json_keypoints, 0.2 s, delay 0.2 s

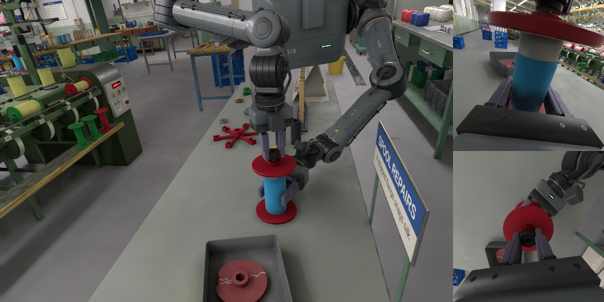R 505 -286 189, 0 1 -100, -4 100 1, 30. L 512 -294 62, 65 -75 -10, -75 -66 0, 61. Base. Camera 1118 -473 544, -88 10 -47, 18 98 -12
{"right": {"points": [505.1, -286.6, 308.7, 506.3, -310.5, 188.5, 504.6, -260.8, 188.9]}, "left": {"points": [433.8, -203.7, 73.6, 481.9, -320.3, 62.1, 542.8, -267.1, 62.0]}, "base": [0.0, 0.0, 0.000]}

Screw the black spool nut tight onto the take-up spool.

{"right": {"points": [504.5, -287.7, 306.6, 494.3, -319.0, 186.5, 515.1, -255.6, 186.8]}, "left": {"points": [433.6, -203.1, 73.9, 485.5, -316.4, 62.4, 538.8, -269.7, 62.1]}, "base": [0.1, 0.0, 0.000]}
